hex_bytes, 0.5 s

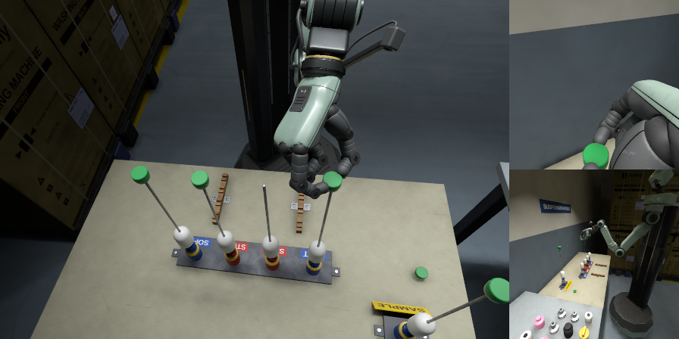R 87 439 259, 36 81 -46, -79 0 -62, 12, tips 23 34 129, 24 77 131, 8 54 76, -13 51 68. Base. Camera 888, -7 83 56, 100 8 0

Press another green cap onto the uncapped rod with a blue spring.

75D7FB920800800800FFF800800800800800800800800800800800800800800800
